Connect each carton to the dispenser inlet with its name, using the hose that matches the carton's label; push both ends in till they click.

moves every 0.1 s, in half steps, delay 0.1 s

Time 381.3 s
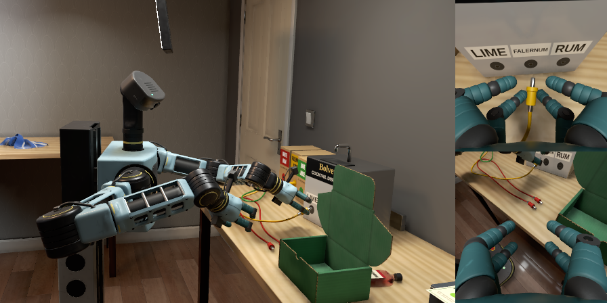C510 R510594527541557571586500450044t519470631i519530631m481530631r481470631e417582465 L569609610578554532537500407033t519525610i519475609m481487631r481515633e487595660

L521532500e506486483
L515524505498498501500e503488494
L508514507e502492499
hold
L499502503
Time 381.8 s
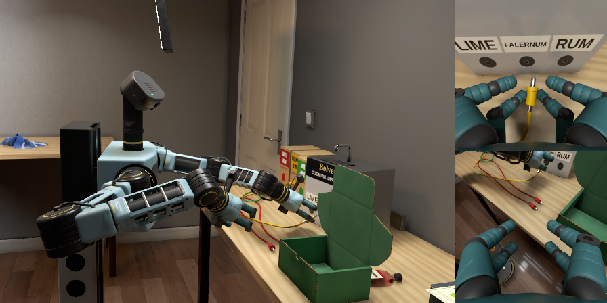C510 R510594527541557571586500450044t519470631i519530631m481530631r481470631e417582465 L573615610577554535541500409033t519525610i519475609m481487631r481515633e489591655

hold
hold
hold
hold
hold
hold
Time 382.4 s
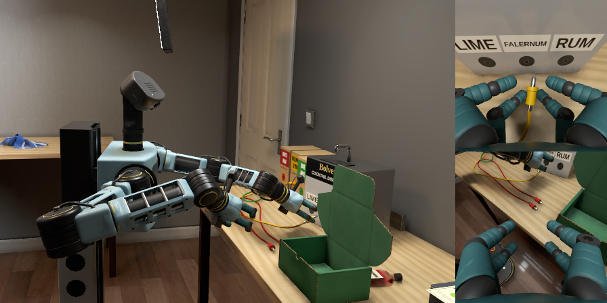C510 R510594527541557571586500450044t519470631i519530631m481530631r481470631e417582465 L573615610577554534541500409033t519525610i519475609m481487631r481515633e489591655

hold
hold
hold
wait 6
Lm500504500r500494497
Lm500506499r500493496
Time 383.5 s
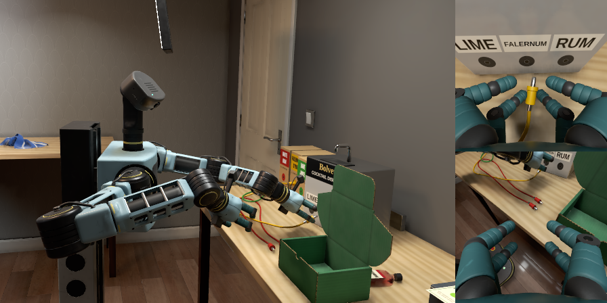C510 R510594527541557571586500450044t519470631i519530631m481530631r481470631e417582465 L573615610577554534541500409033t519525610i519475609m481487631r481515633e489591655

Lm500508499r500492496
Lm500512497r500490495
Lm500515495r500487494
Lm500517493r500485493
hold
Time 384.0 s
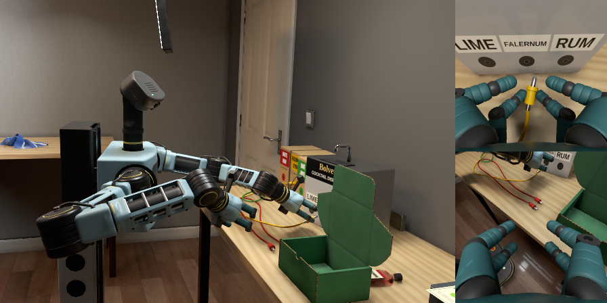C510 R510594527541557571586500450044t519470631i519530631m481530631r481470631e417582465 L573615610577554534541500409033t519525610i519475609m481486633r481514631e489591655

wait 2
L498506504
L498514504501500497500e501496502
L497528502e501494502
L497536502500500496500e503490501
L497540499501500497500e502488499
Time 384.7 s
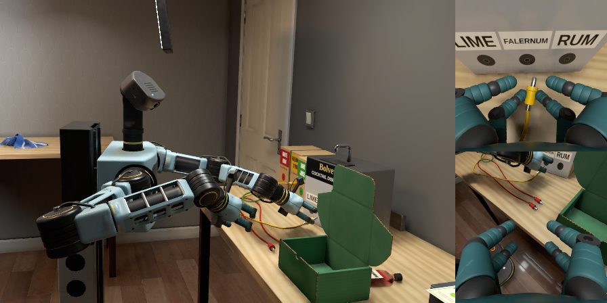C510 R510594527541557571586500450044t519470631i519530631m481530631r481470631e417582465 L573617610577553535541500409033t519525610i519475609m481486633r481514631e489591656

L497538502501500497500e504486495
L498530501e502488496
L497520502e502490496
Le500494500
hold
